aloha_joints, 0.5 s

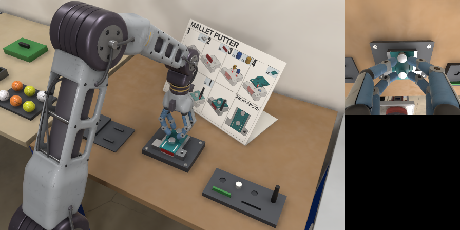R joints 5 25 106 -1 57 85, 794 -50 77, -13 -1 -99, 1 -100 0, 21, tips 18 -19 147, 18 18 146, -18 18 146, -18 -19 146. Torso joints 332. Base. Camera 108 -421 842, 65 36 -67, 48 -88 -1
[0.093, 0.429, 1.854, -0.022, 0.992, 1.481, 0.17, 0.018, -0.019, 0.147, 0.018, 0.018, 0.146, -0.018, 0.018, 0.146, -0.018, -0.019, 0.146, 0.332, 0.000, 0.000, 0.000]

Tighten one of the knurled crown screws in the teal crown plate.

[0.064, 0.401, 1.898, -0.173, 0.881, 0.430, 0.16, 0.018, -0.018, 0.147, 0.018, 0.018, 0.146, -0.018, 0.018, 0.146, -0.018, -0.019, 0.147, 0.332, 0.000, 0.000, 0.000]
